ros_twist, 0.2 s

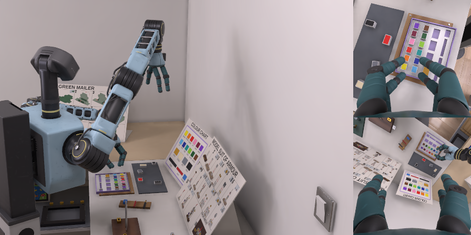R 472 -32 464, 0 0 -100, 0 100 0, 112, tips 19 -66 131, 19 66 131, -19 66 131, -19 -66 131. L 420 174 66, -5 -47 -88, -98 21 -6, 27, tips 19 22 131, 19 -22 131, -19 -21 131, -19 21 131. Base. Camera -627 -1516 931, 60 73 -31, 78 -63 2

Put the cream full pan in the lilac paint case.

right_twist: {linear: {x: 0.000, y: 0.000, z: 0.000}, angular: {x: 0.00, y: 0.00, z: 0.00}}
right_gripper: {position: 0.112}
right_thumb: {thumb_x: 0.000, thumb_y: 0.000, thumb_z: 0.000}
right_index: {index_x: 0.000, index_y: 0.000, index_z: 0.000}
right_middle: {middle_x: 0.000, middle_y: 0.000, middle_z: 0.000}
right_ring: {ring_x: 0.000, ring_y: 0.000, ring_z: 0.000}
left_twist: {linear: {x: 0.269, y: 0.004, z: -0.003}, angular: {x: 0.15, y: 0.17, z: 1.77}}
left_gripper: {position: 0.027}
left_thumb: {thumb_x: 0.000, thumb_y: 0.000, thumb_z: 0.000}
left_index: {index_x: 0.000, index_y: 0.000, index_z: 0.000}
left_middle: {middle_x: 0.000, middle_y: 0.000, middle_z: 0.000}
left_ring: {ring_x: 0.000, ring_y: 0.000, ring_z: 0.000}
cmd_vel: {linear: {x: 0.000, y: 0.000}, angular: {z: 0.00}}
